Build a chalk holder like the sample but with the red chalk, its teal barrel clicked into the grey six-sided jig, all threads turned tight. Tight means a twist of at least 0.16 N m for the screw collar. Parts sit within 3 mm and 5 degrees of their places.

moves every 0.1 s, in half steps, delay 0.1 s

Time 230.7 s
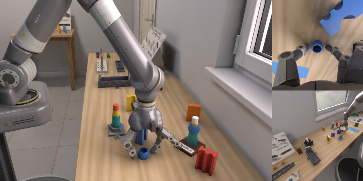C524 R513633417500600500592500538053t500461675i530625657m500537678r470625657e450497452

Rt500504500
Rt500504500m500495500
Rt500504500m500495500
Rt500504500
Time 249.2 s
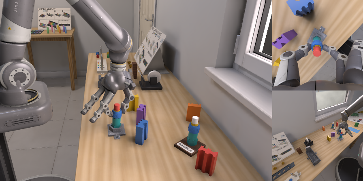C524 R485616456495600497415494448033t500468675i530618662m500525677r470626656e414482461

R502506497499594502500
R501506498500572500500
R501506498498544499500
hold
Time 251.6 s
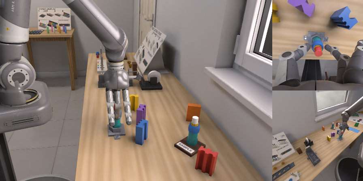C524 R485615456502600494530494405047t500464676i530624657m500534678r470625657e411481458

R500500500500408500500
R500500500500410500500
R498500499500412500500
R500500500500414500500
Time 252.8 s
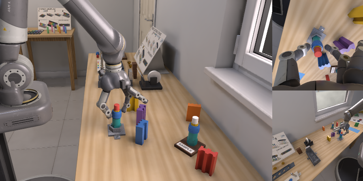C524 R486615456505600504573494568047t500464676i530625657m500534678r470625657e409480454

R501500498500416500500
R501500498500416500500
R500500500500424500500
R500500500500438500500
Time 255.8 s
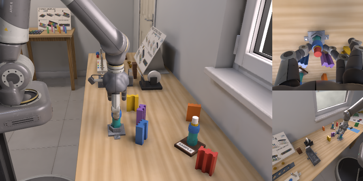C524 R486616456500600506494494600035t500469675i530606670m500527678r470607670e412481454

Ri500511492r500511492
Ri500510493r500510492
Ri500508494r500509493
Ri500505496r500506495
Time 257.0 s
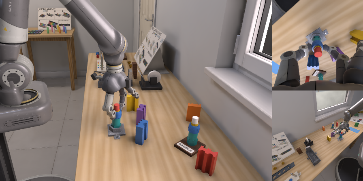C524 R486616456503600505549494587034t500469675i530624658m500527678r470626656e411480454

R499504502500586500500
R499506502500584500500
R502504501500584500500
R502504501501584498500
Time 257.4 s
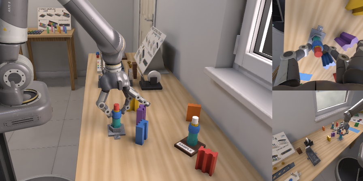C524 R485616456505600502592495538034t500470675i530624658m500527678r470626656e409480454

R502504501500584497500
R502504501500584500500
R502504501500586500500
R502504501498588499500
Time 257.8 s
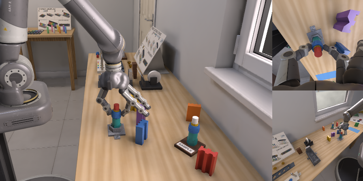C524 R485616456505600499597495474034t500469675i530624658m500527678r470626656e409480455

R502504501500588497500
R503504500500590497500
R501504498500592500500
R503504500500594500500e513504519
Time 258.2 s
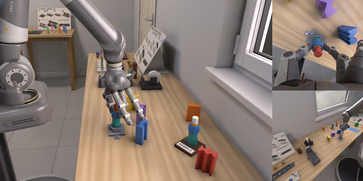C524 R485616456503600495557494418034t500469675i530624658m500527678r470626656e410480456

R503504500498596499500
R501504498498598499500
R501504498500600500500
R501504498500602500500
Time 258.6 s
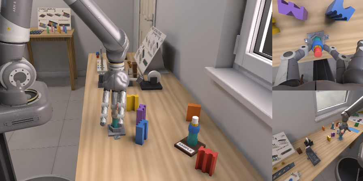C524 R485616456499600494486494401034t500469675i530624658m500527678r470626656e412481460

R501504498500604500500
R501504498500606500500
R501504498500606500500
R501504498500606500500
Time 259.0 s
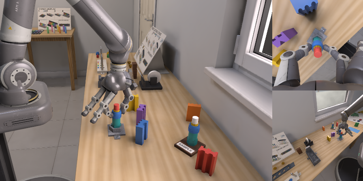C524 R485616456495600497419494442034t500469675i530624658m500527678r470626656e415482462

R501504498500602500500
R501504498500580500500
R501504498500556500500
R501504498500530500500
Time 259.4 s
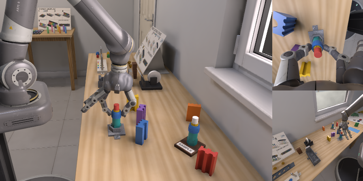C524 R485616456494600501400494506034t500469675i530624658m500527678r470626656e416482464

hold
hold
R501502498t500514496i500502498m500479493r500501499
R501500498498496499500t500504499i500501500m500494498
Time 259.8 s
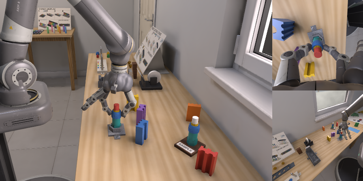C524 R485616456494600501401493514034t500469675i530624657m500527678r470626656e416483465

R500500500498492499500t500499500m500501500r500499500
R500498500500488500500t500498500i500499501m500501500r500499500
R500496500500472500500t500497500m500502500
R500496500500450500500t500496500m500503500r500503497
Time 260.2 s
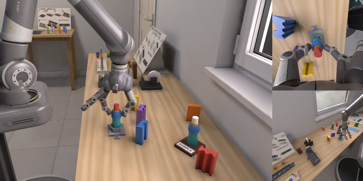C524 R485616456494600500400494506039t500467675i530624657m500530678r470622660e416482465

R500498500500426500500
R500500500500408500500t500498500m500503500
R500500500500400500500r500504496
R500500500500398500500i500501499m500502500r500504496
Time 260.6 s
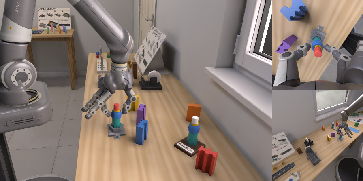C524 R486616456495600497415494447045t500464675i530624658m500533678r470622660e415482463

R500500500500398500500t500499500r500505496
R500500500500398500500r500503497
R500500500500398500500r500503497
R498500499500398500500
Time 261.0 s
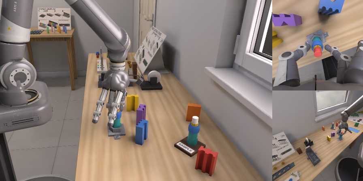C524 R486616456499600494479494402047t500464675i530625657m500534678r470624658e413481460

R497500500502402501500
R500500500500404500500
R500500500500406500500
R500500500500410500500
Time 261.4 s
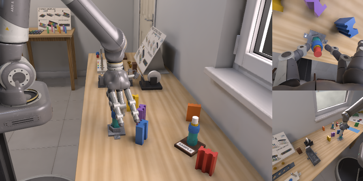C524 R486616456503600495553494415048t500464675i530625657m500534678r470625657e410481457

R498500499500412500500
R500500500500416500500
R501500498500416500500
R500500500502416501500
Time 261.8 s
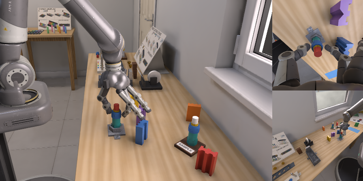C524 R486616456506600498594493467048t500464675i530625657m500534678r470625657e409480456

R500500500502416501500
R500500500500414500500
R500500500500414500500
R500500500500416500500
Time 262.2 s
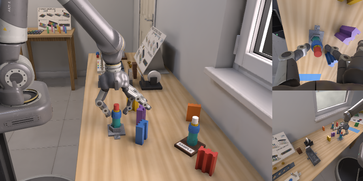C524 R486616456506600502594494533048t500464675i530625657m500534678r470625657e409480455

R501500498500416500500
R501500498500416500500
R500500500500416500500
R500500500500416500500
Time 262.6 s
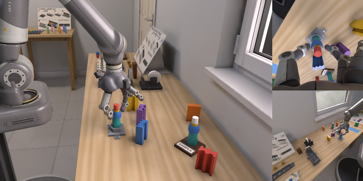C524 R486616456503600505555494583048t500464675i530625657m500534678r470625657e410480455

R500500500500424500500
R500500500500436500500
R500500500500458500500
hold
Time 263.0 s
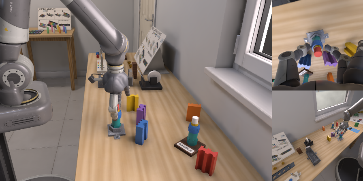C524 R485616456500600506504494600048t500464675i530625657m500534678r470625657e412481455

hold
Rm500499500
R500500500500500500500t500504501m500495500
hold
Rt500504500m500495500
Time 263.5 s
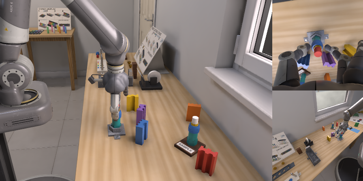C524 R486616456500600506501494600046t500464675i530625657m500533678r470625657e412481455

Rt500505500m500495500
Rt500501500m500495500
Rt500501500m500498500
Rt500508498i500496504m500488496r500496504
Rt500516495i500493506m500477491r500493506
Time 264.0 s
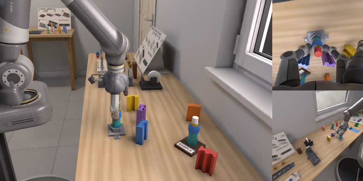C524 R486616456500600506501494600038t500467676i530625657m500528679r470625657e412481455

Rt500520493i500493506m500471488r500493506
Ri500492506m500472489r500492506
Rt500520494i500492506m500472489r500492506
Ri500492506r500492506
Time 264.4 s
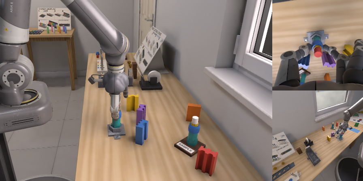C524 R486616456500600506501494600034t500469675i530617663m500527677r470617663e412481455

Rt500519494i500492505r500492505
R500498500i500492505m500471489r500492505
Ri500497502r500497502
Ri500511492r500511492
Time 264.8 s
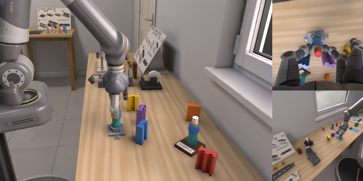C524 R486616456500600506501494600034t500469675i530607670m500527677r470607670e412481455

Ri500511493r500511493
Ri500511492r500511492
Ri500510492r500509492
Ri500504497r500504497
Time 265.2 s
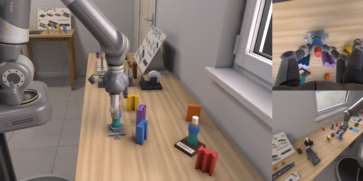C524 R486616456500600506501494600034t500469675i530618663m500527677r470618663e412481455

hold
Ri500504496r500504497
hold
hold
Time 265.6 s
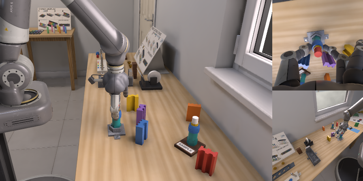C524 R486616456500600506501494600034t500469675i530622659m500527677r470622660e412481455

R500500500500524500500
R500504500500550500500
R500504500500568500500
R500504500500580500500
